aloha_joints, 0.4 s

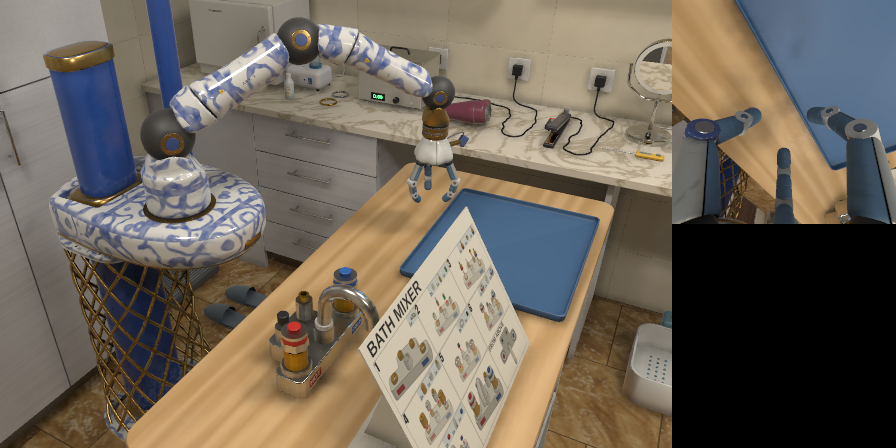R joints -52 55 -22 66 21 62 88, 508 385 102, -1 1 -100, 51 -86 -1, 60, tips 0 -38 147, 33 19 147, -33 19 147. Torso joints 589. Base. Camera 963 -870 810, -43 74 -52, 87 49 -2
[-0.907, 0.961, -0.383, 1.159, 0.364, 1.086, 1.538, 0.42, 0.000, -0.038, 0.147, 0.033, 0.019, 0.147, -0.033, 0.019, 0.147, 0.589, 0.000, 0.000, 0.000]

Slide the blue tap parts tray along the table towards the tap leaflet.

[-0.970, 0.832, -0.401, 1.265, 0.336, 1.117, 1.571, 0.42, 0.000, -0.037, 0.147, 0.034, 0.019, 0.147, -0.033, 0.020, 0.146, 0.589, 0.000, 0.000, 0.000]
